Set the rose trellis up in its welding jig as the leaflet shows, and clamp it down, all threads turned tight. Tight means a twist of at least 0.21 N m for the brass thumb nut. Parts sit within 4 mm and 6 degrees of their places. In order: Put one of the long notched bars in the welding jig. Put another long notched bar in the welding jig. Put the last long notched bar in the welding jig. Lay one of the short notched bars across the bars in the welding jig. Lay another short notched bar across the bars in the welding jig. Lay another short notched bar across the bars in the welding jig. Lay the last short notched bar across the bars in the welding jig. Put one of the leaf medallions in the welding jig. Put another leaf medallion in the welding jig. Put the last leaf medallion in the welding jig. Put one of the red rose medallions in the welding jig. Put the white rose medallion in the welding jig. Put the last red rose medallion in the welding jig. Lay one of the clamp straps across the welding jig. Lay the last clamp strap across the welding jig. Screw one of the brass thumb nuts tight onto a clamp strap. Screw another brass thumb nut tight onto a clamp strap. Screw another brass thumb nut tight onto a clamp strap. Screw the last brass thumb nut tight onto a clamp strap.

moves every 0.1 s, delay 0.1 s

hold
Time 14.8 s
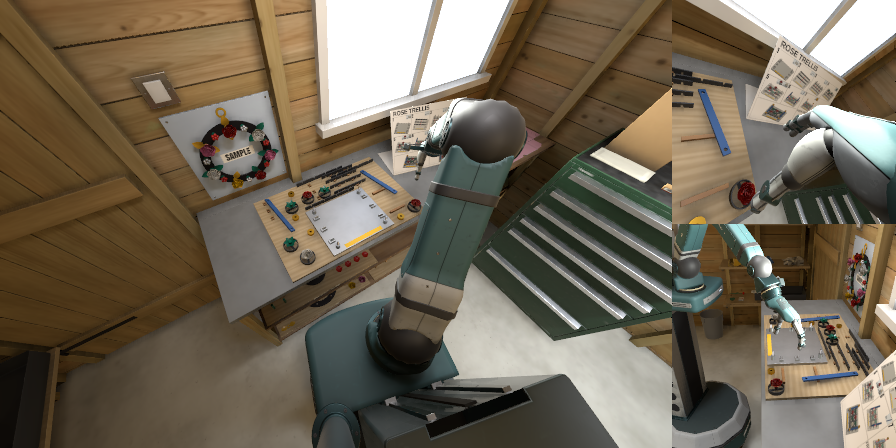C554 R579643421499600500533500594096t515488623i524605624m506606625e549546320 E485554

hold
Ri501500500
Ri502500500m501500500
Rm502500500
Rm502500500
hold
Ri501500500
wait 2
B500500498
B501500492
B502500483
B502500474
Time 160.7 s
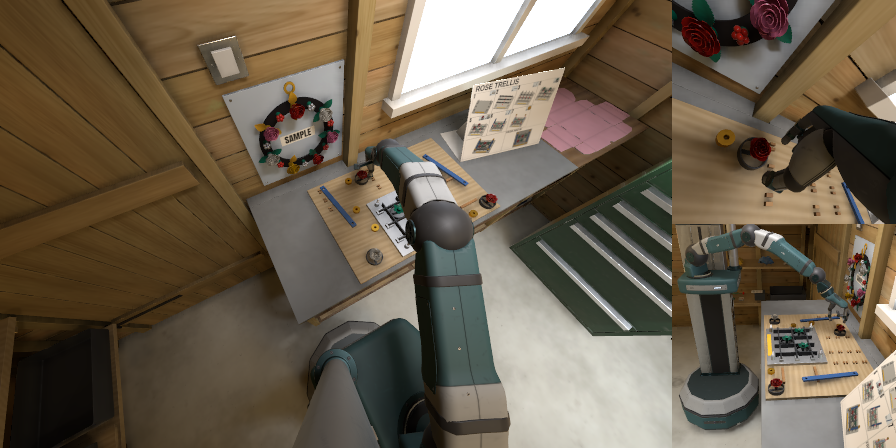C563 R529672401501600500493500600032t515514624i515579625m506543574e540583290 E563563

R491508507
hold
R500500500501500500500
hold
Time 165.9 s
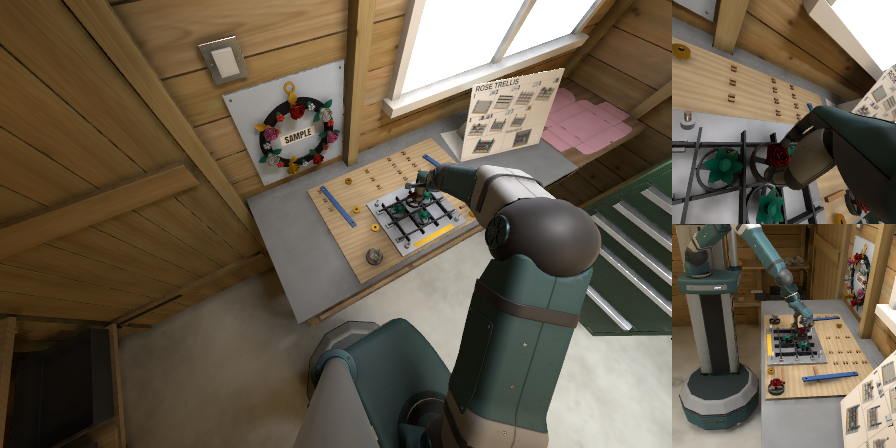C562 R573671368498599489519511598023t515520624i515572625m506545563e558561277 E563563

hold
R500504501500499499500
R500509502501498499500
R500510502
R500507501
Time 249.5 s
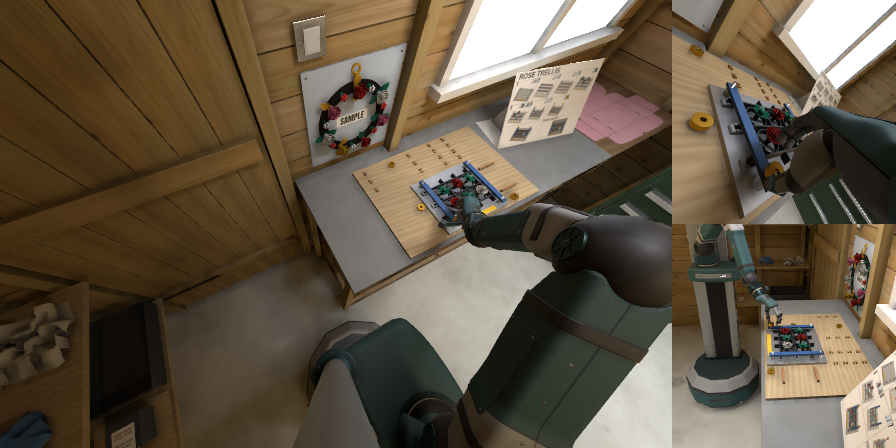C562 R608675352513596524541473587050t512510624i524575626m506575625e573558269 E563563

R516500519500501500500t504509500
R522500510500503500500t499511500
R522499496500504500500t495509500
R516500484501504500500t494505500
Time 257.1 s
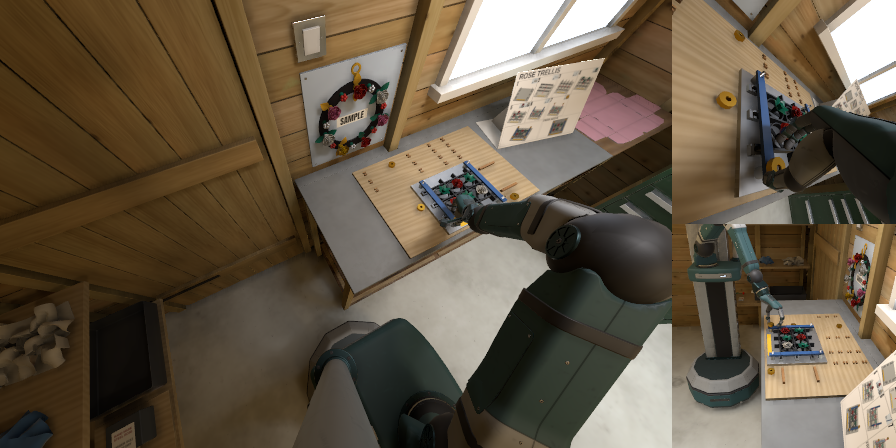C562 R607677351518598507524489596047t514513624i524575626m506575625e572558270 E563563

R518496517519515508500t500506500
R524498510511510504500t498506500
R523499500504506501500t496505500
R519500488501504500500t494503500
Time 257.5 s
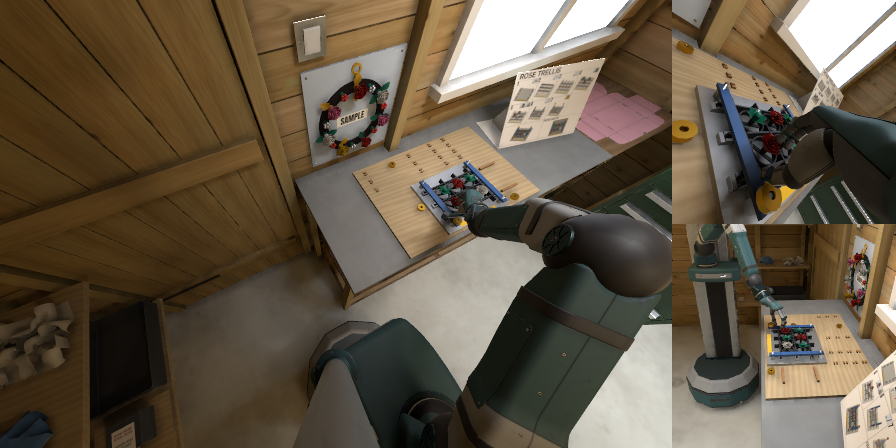C563 R613676358512596524543473586041t518519625i524575626m506575625e574561272 E563563

R510501480500503499500
R499501476t498498500
R488500480500499500500t500496500
R480500488500498500500t501493500
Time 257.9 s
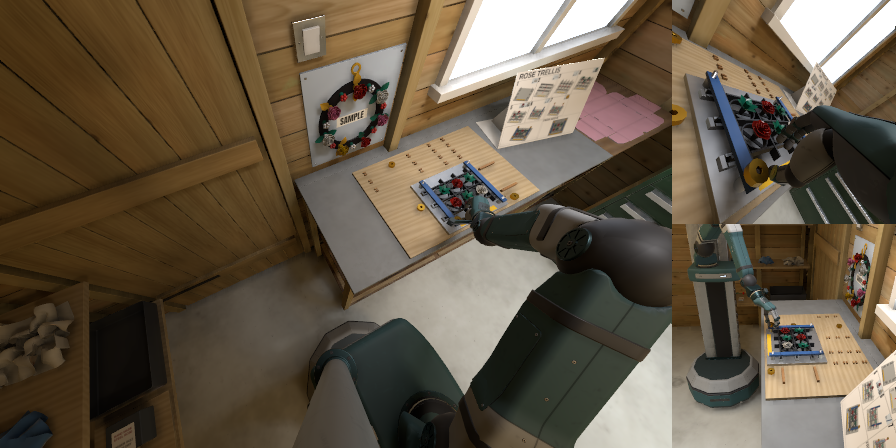C562 R616676350514596524545472585035t512525624i524575626m506575625e576560269 E563563

R478501499500497500500t504491501
R481502511500496500500t508492501
R489502523500496500500t510497501
R498501530t509503500
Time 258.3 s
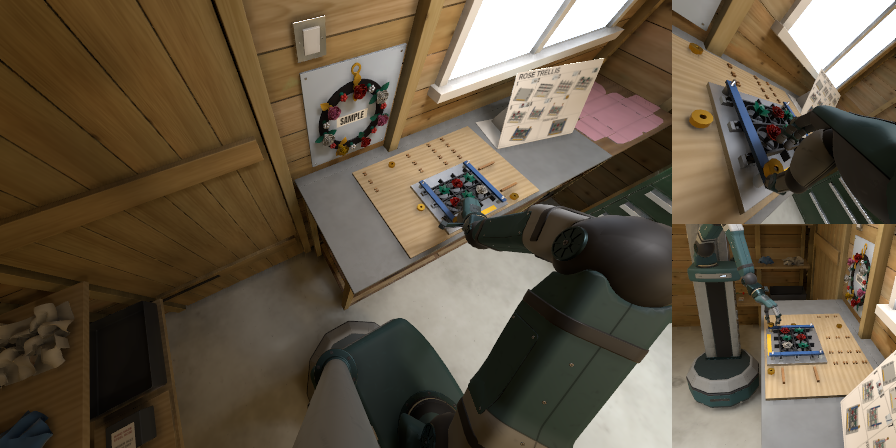C562 R608676351513596524541473587049t512511624i524575626m506575625e573558269 E563563

R509499528t506507500
R522500517500502500500t502507500
R528499501500505500500t498504500
R526500483500506500500t496502500
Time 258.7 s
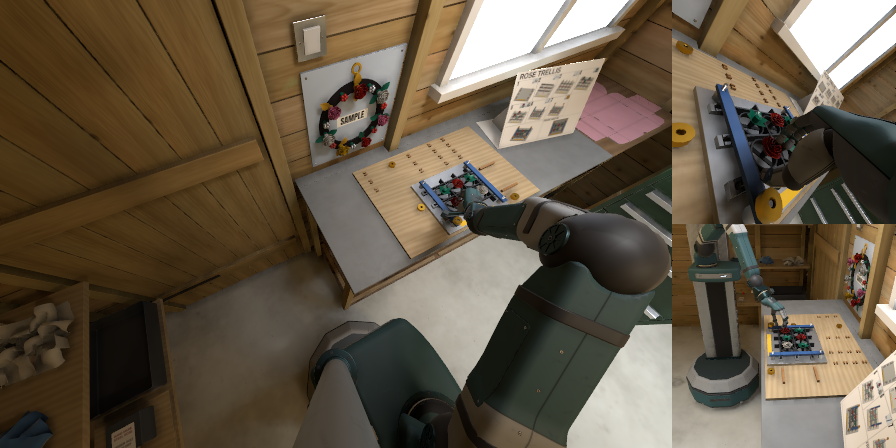C563 R614676360513596524542473587043t519517624i524575626m506575625e574562272 E563563

R515499472501505500500
R499499467
R484502476491492495500
R473506492474476488500
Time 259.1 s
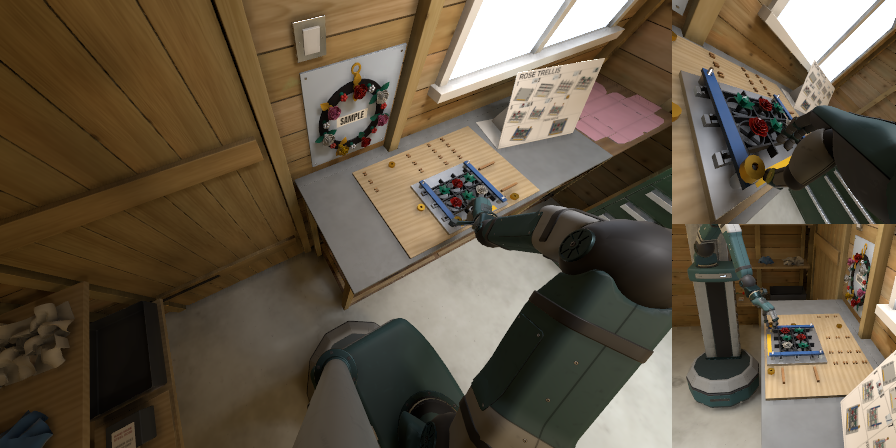C562 R617676349514596523546473585042t515518624i524575626m506575625e577560269 E563563

R475507502471472488500
R486503503483483493500
hold
hold
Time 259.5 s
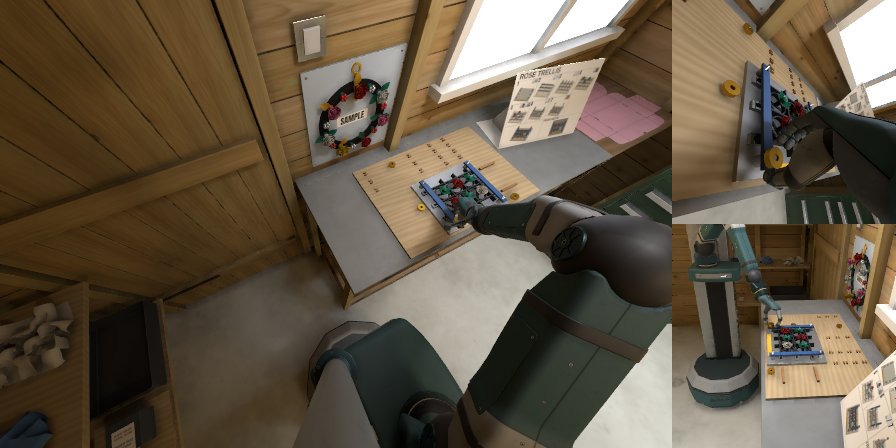C563 R610678347524597500516496599042t515518624i524575626m506575625e573558269 E563563

hold
hold
hold
R496502498497486489500t500504500i500498500m500498500
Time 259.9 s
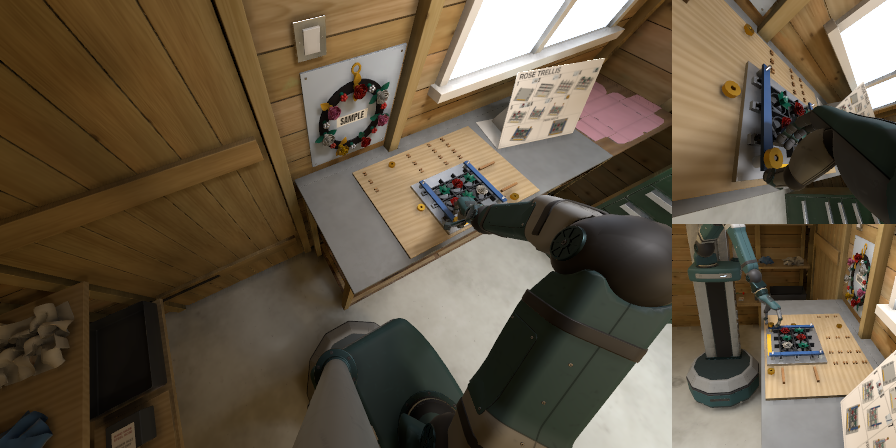C562 R610678347523597500516496599042t515518624i524575626m506575625e573558269 E563563

R492504496495475480500t501514497i499492498m500493498
R493503497496480484500t500505500i500494500m500495500
Rt500503500i500495500m500496500
Rt499496501m500497501
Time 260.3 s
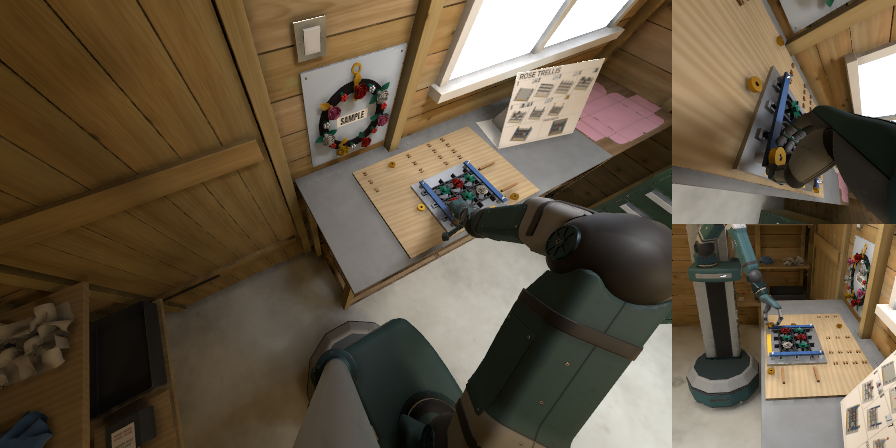C562 R608679347541591503492500600030t516524624i523569625m506570625e571557270 E563563

Ri500496500m500496500
Ri500496500m500495500
R501500499500501501500i500496500m500495500
Ri500496500m500495500
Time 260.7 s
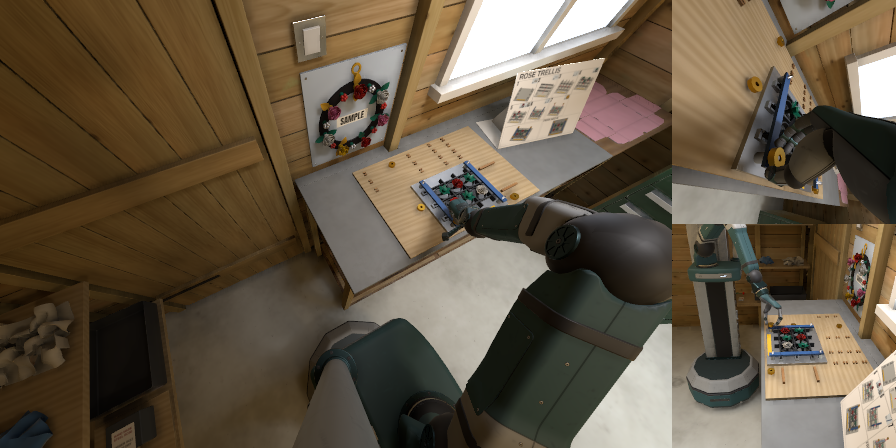C562 R608678347541591503492500600029t515521624i524565625m506566625e571557270 E563563

R501500500500502502500i500495500m500501500
R501500500500509508500t501509498i500497499m500496498
R503500500500516515500t502524494i499491497m499490496
R504500500501521517500t504536486i497484493m499483492
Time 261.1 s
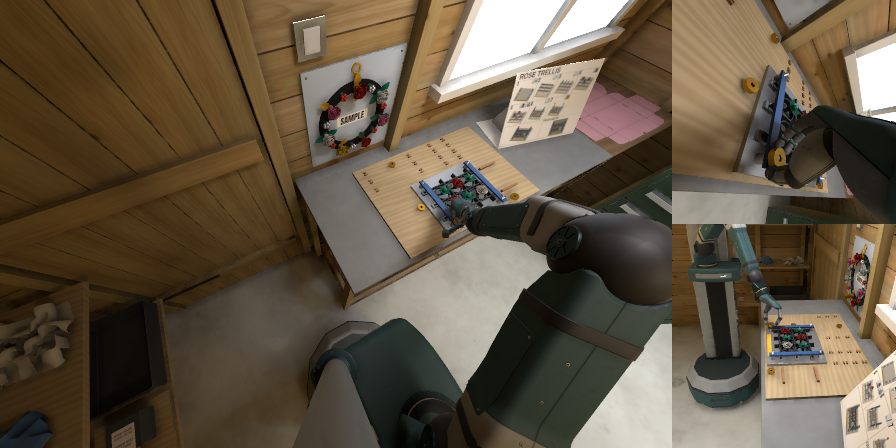C562 R608679347534594500501500600024t515524624i524563625m506565625e572557269 E563563

R504500500502522517500t504537485i497482493m499481491
R504500500504522516500t504534486
R504499499505522515500t503527491i498486495m500485494
R504500499506522515500t504526492i498487496m499486495
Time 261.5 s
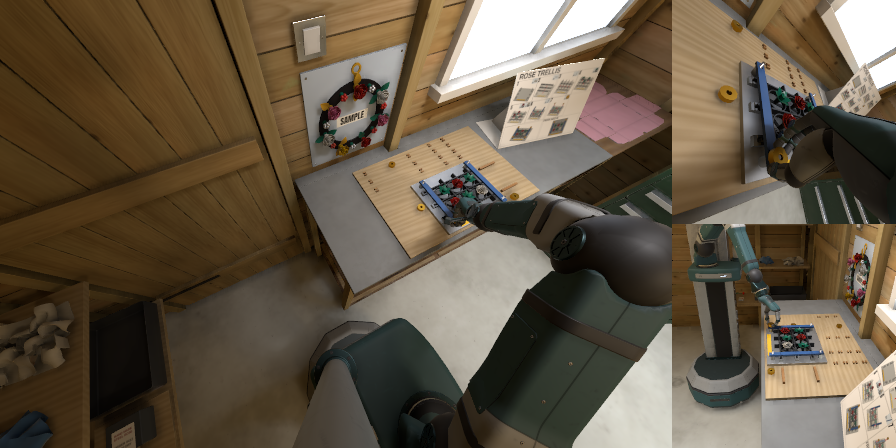C562 R609679347510599497532500595020t514527624i524562625m506563624e573558269 E563563

R504500498507522514500t504526491
R503500498508522514500
R503500498508521512500t505530489i497485494m500484493
R502500498506513508500t506533487i496483493m500482492
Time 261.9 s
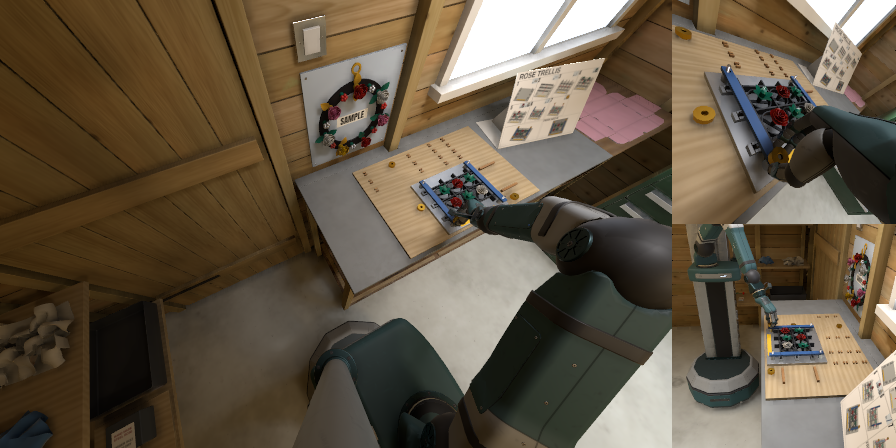C562 R609679347490599507560500580020t513527624i524562625m505563625e575558269 E563563

Rt507537484i496481492m500480491
Rm499480491
hold
Rt505529490i497485495m498485494
Rt502510497i499495498m499495498
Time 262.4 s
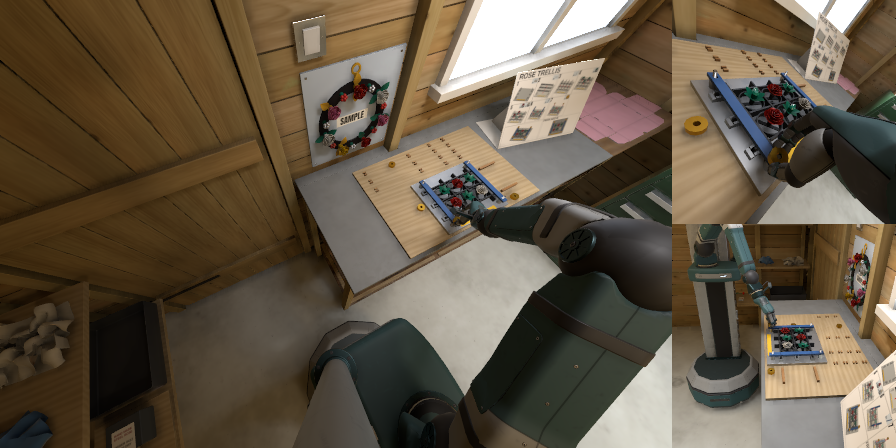C562 R609679346487598512565500576020t514527624i524562625m507563625e575558268 E563563

R500500500499498499500t500499500i500501500m501501500
R500500500498497498500t500497500i500503500m501503500
R499500500497494496500t500495500i500505500m501505500
R497500502493481488500i499507500m500505500
R495500503489466479500t501499500m499505500
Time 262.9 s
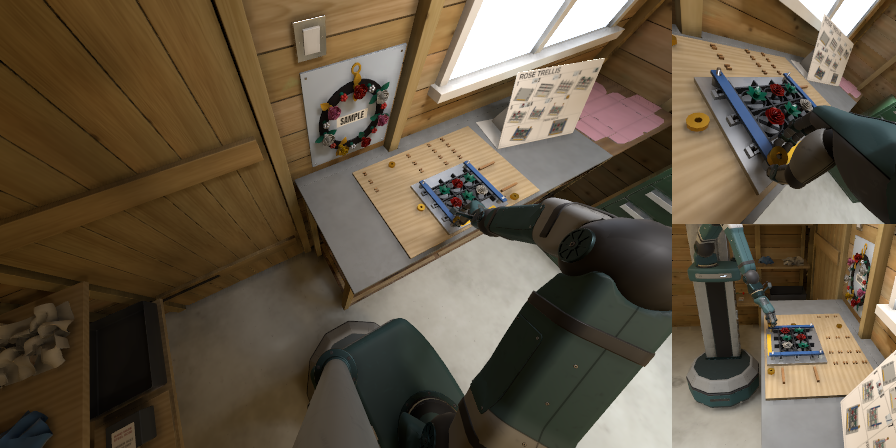C562 R609679346489599509562500579027t514524624i524565626m508567625e575558268 E563563

R494500502489459472500i500503500m499502501
R494500500492460471500t501505501i500495500m499496501
R496500499495475481500
R498500500498490493500t501504501i500494500m499494500
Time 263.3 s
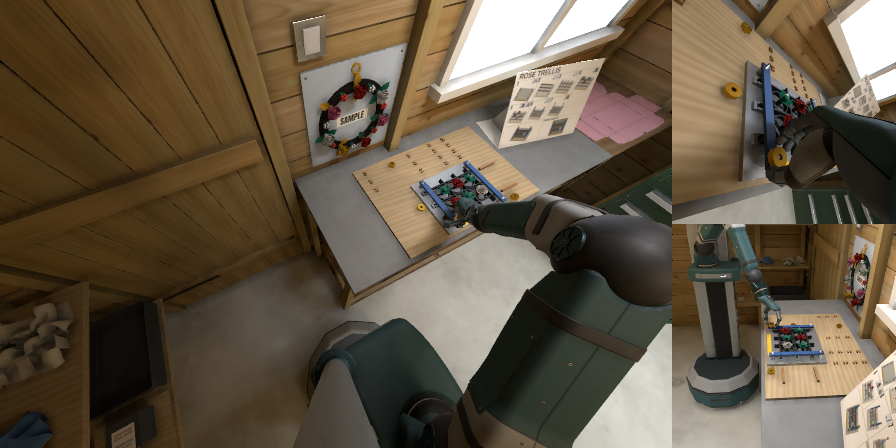C562 R609679347524597498514499599032t514523624i524569626m507570626e572558269 E563563

Ri500494500m500494500
R500500500500501501500t500500499i500494500m500494500
Rt501510498i499496499m500496498
R500501499500501501500t502526492i498490496m499490495
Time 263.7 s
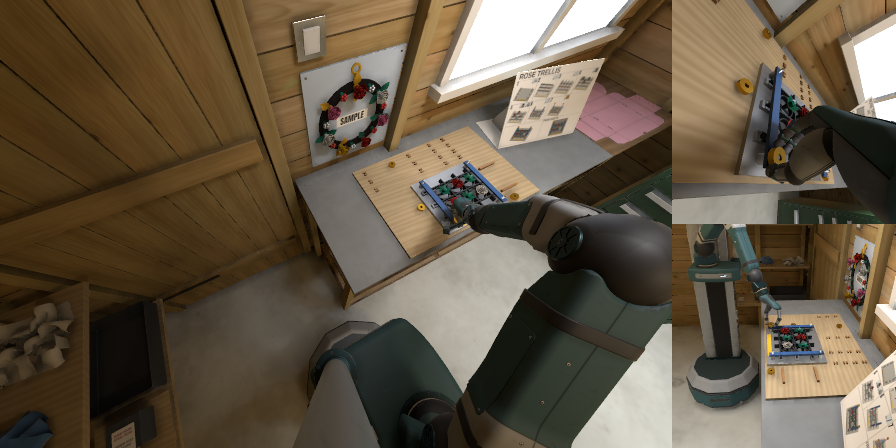C562 R609678347530595498506500600024t515524625i524563626m507565627e572558269 E563563

R500501499t504539484i497483493m499483491
R501500500500502501500t505541481i497481492m499481490
R502500501501507506500t505541481i497480492m499480490
R502500501502513510500
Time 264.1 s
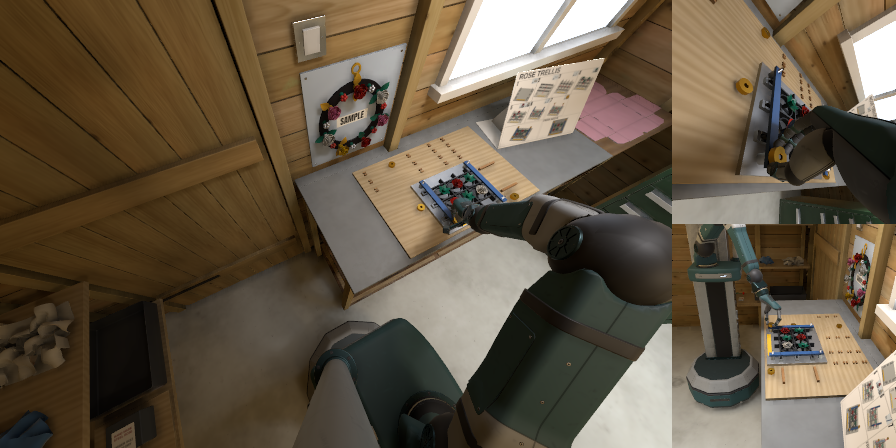C562 R609679347529596498507500600021t515528624i524563625m507564625e572558270 E563563

R503499501502516512500
R503499500503517512500t507541481
R503499500503517512500
R504499499504517511500
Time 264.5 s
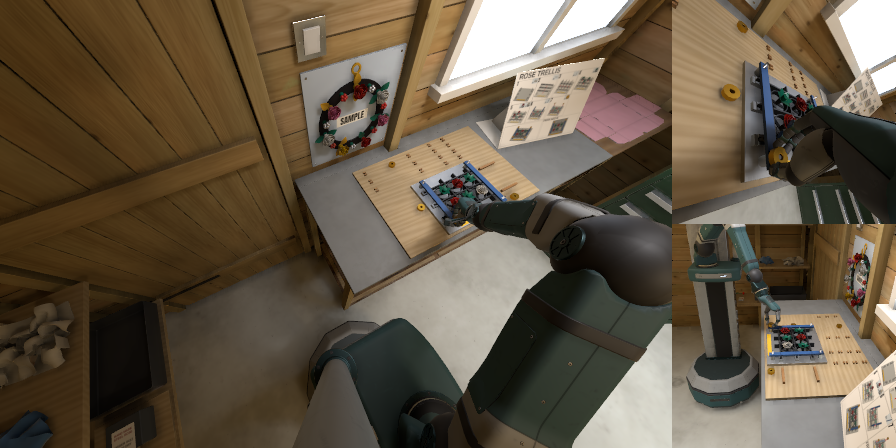C562 R609679347515599496524500597020t511528624i524562625m507564625e573558269 E563563

R504500499505517511500t512541481
R504500499506517510500
R504500498506517510500
R503500498506516510500
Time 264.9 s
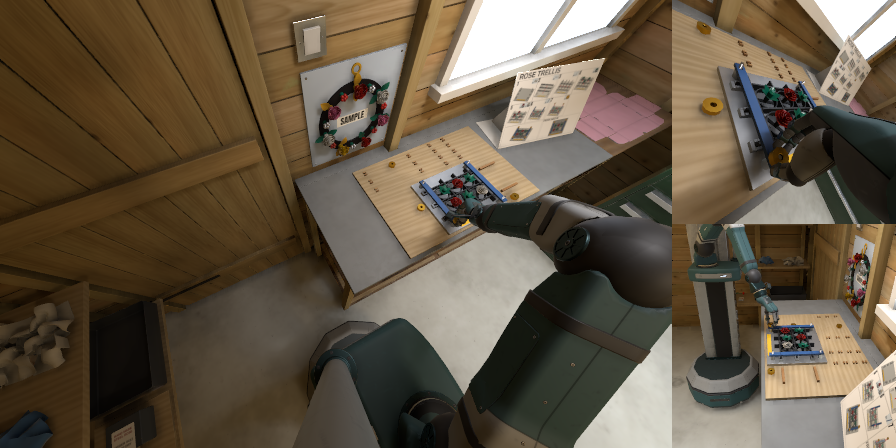C562 R609679347497600502549500587019t510528624i524561625m507564625e574558269 E563563

R502500499504511506500t514541480
R502500499
R502500499
hold
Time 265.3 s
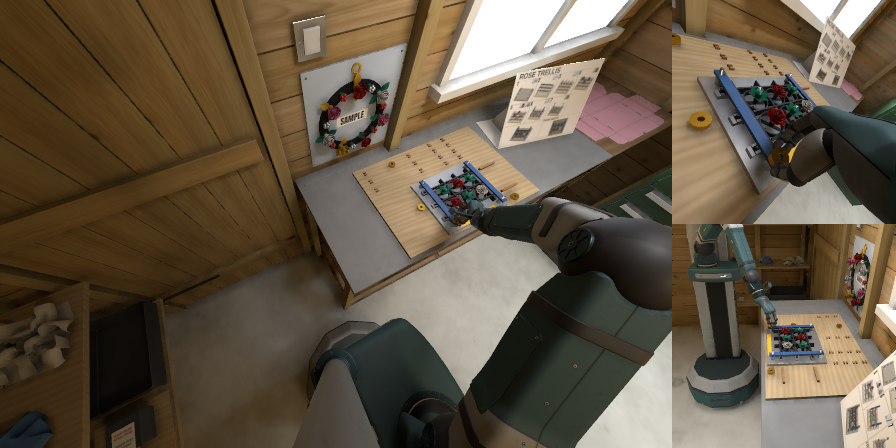C562 R609679347489599509562500579019t510528624i525561625m507564625e575558268 E563563

R501500500t512532488i497485494m499484493
R501500500500499500500t504511497i499495498m499494498
R501500500499498499500t500499500i500501500m500501500
R501500500498497498500t500497500i499503500m500503500
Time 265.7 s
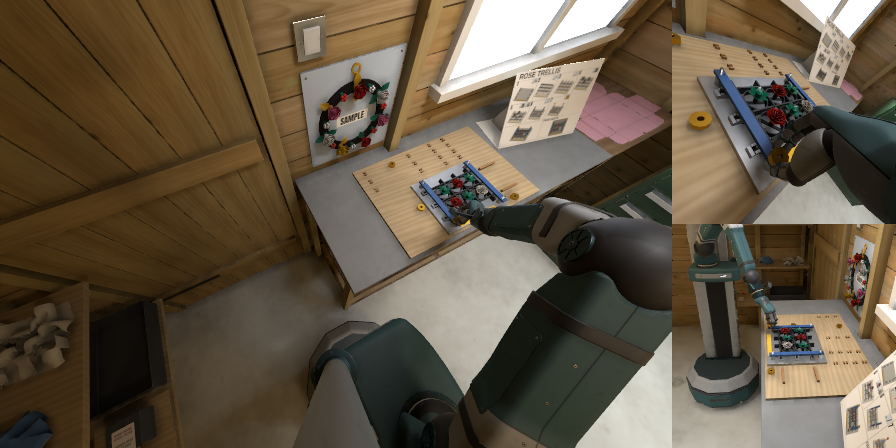C562 R609679347489599508561500579020t510528624i526561625m507565625e575558268 E563563

R500500500498494497500t500496500i500505500m500505500
R498500501494482489500t503495500i500508500m500507500
R496500502490469480500t504497500i499507500m500503500
R494501501490462474500t504500500i499504500
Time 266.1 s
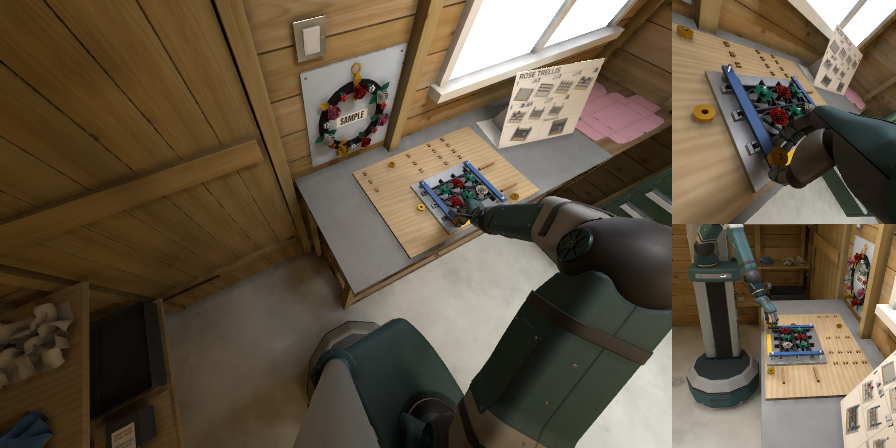C562 R609679347496600503551500586030t511523624i525567625m507569625e574558269 E563563

R494501500493464474500t503507500i499495500m499495500
R496500499497477483500t502506500i499495500m499495500
R498500500499491493500t501505500i499495500m500495500
Rt500499500i500495500m500495500
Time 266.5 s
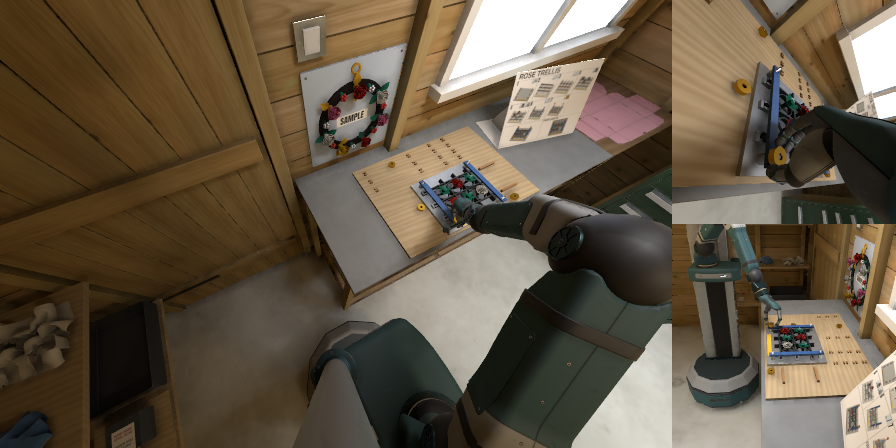C562 R609679347529596498507500600027t515525624i524567625m506568625e572558269 E563563

R501500501500501501500i500495500m500495500
Rt500501500i500499500m500499500
R500500499500501501500t502518496i499494498m500494497
Rt504533488i498488495m499488493
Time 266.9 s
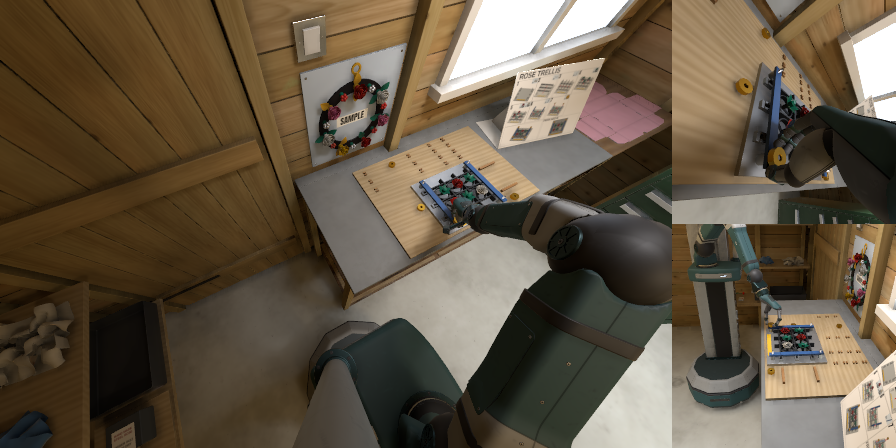C563 R609679347530596498506500600026t515523625i524564626m506564626e572558269 E563563

R501500500500502502500t505542481i497481492m499481490
R502500500501507506500t504537484i497483493m499482491
R503499501502513510500t502530489i498486496m499485494
R503499501502516512500t503533486i497485494m499483492
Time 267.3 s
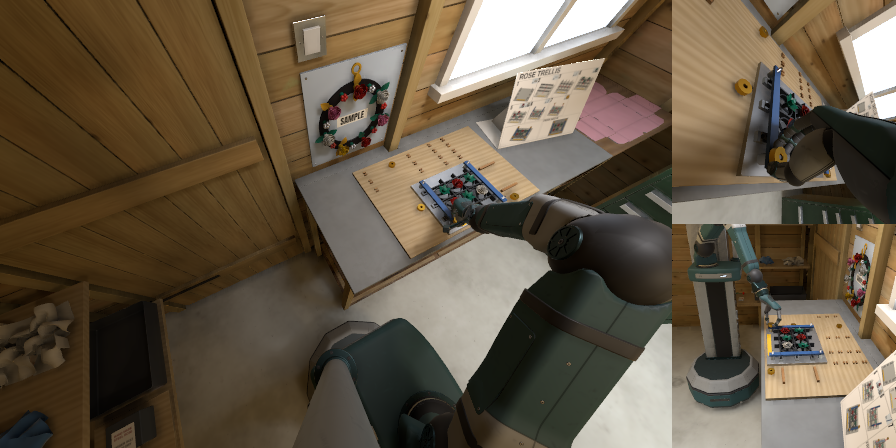C562 R609679347526597497511500599020t516528624i524563625m506564625e572558270 E563563

R504499500503517512500t505537484i497483494m499481492
R504499499504517512500t506539482i497483493m499480491
R505499499504517511500
R506499498505517511500t509539482i497484494
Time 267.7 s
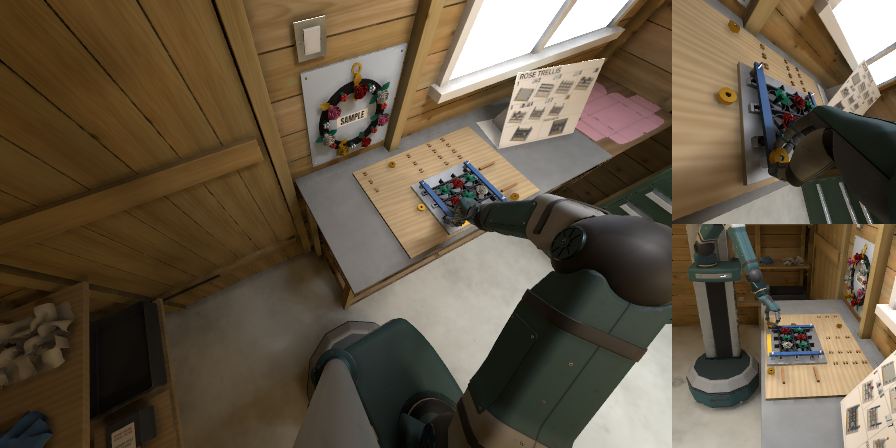C563 R608679347509600497533500594020t512528624i524561625m506565625e573558269 E563563

R505499498505518511500
R505499498506518511500
R504499498506516510500
R503499499505511506500t512538483i496483493
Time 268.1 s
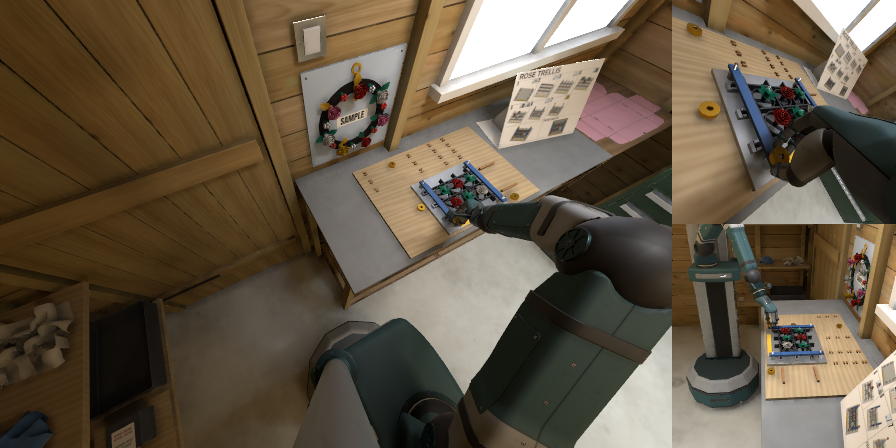C562 R609679346494600504554500584019t510529623i525561625m503564625e574558269 E563563

hold
hold
R502500499499500500500t511529489i497487495m502484493
R502500499499498499500t504511497i499495498m501495498
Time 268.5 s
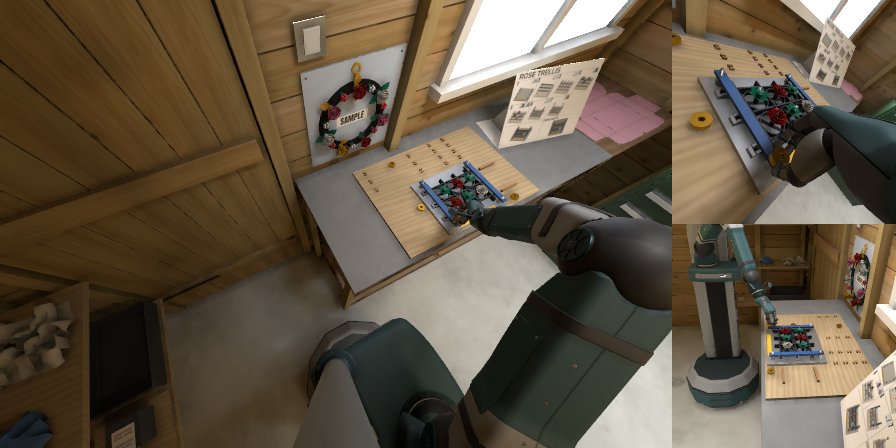C562 R609679347489599509562500579019t508529623i524561625m503564625e575558268 E563563

R502500500498497498500t500499500i500501500m499501500
R501499500498495497500t500497500i500503500m499503500
R499500501495485490500t500496500i500505500m499505500
R497500501491474483500t503496500i499507500m501507500
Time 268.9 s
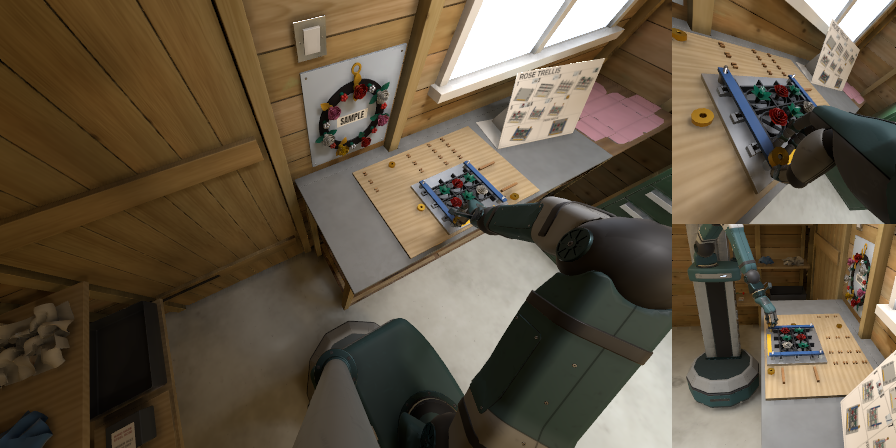C562 R609679347491599506558500582023t509526624i525563625m503565625e575558269 E563563

R496500501491468479500t506497500i499506500m502503500
R496500501493469478500t506505501i499496500m503496500
R497500500496480486500t504505501i500496500m502496500
Rm501496500
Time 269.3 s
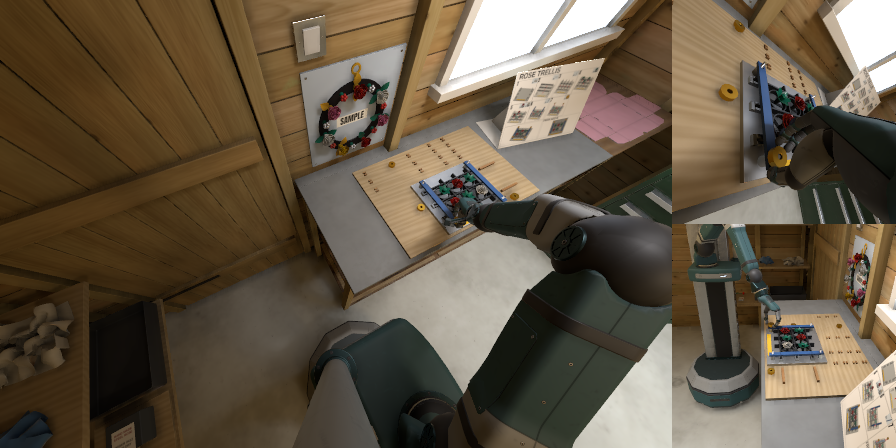C562 R609679347518598497521499598031t513523624i524569625m505570625e573558269 E563563

Rt501499500i500501500m500495500
hold
R500500500500501501500m500498500
Rt502517496i499493499m500495498
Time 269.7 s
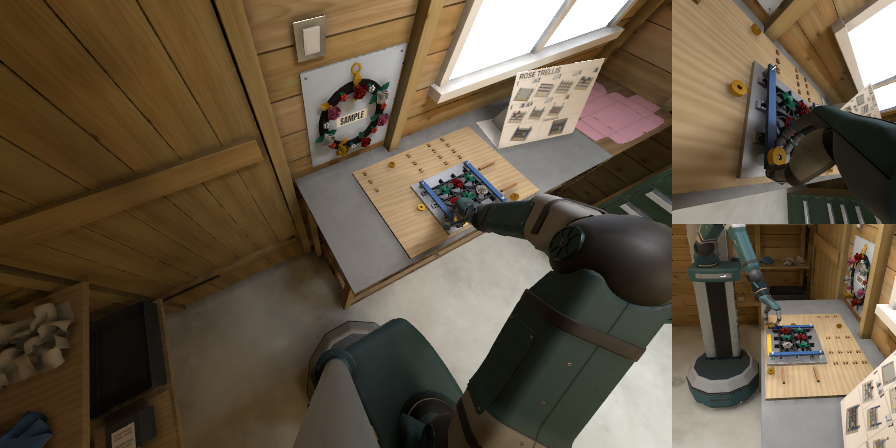C562 R609678347523597497514500599027t515523625i524566625m506564626e572558269 E563563

R500501499500501501500t503528492i498488497m500491496
R500500500500502501500t502521494i499491497m500492496
R501500500501507505500t502523493i499490497m499489495
R502500500502513509500t502527491i498488496m499487494
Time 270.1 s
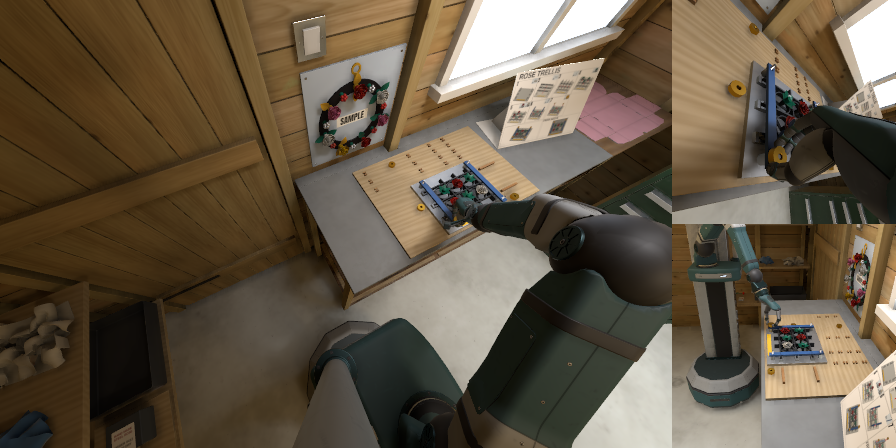C562 R609679347521598496517500599022t515527624i524564625m506564625e573558269 E563563

R502500500503516511500t503529490i498488496
R503500500504517511500
R503499499505517511500t506530489i498488496m500486494
R503499499505517511500t507534486i498486495m500484493
